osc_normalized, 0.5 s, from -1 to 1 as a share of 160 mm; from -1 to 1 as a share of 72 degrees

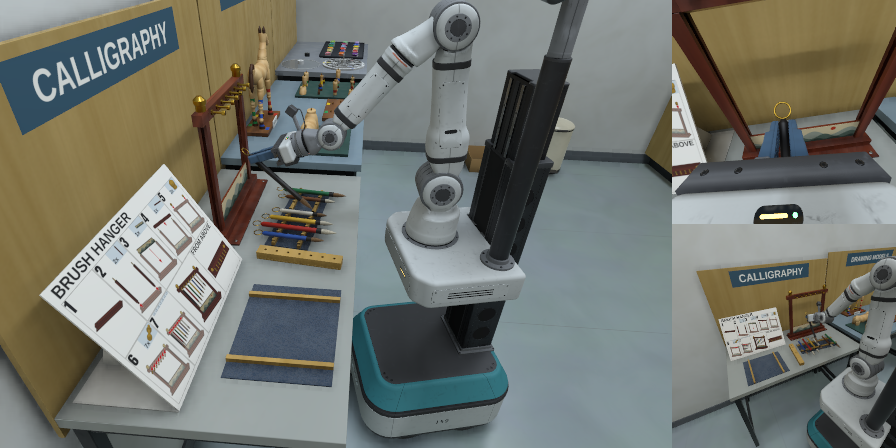R 551 -103 196, 90 -24 -36, -28 -96 -4, 13. Base. Camera 507 957 687, -14 -82 -56, -99 16 2

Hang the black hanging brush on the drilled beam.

[0.083, 0.178, 0.312, -0.082, -0.269, 0.003, 1.00, 0.000, 0.000, 0.000]
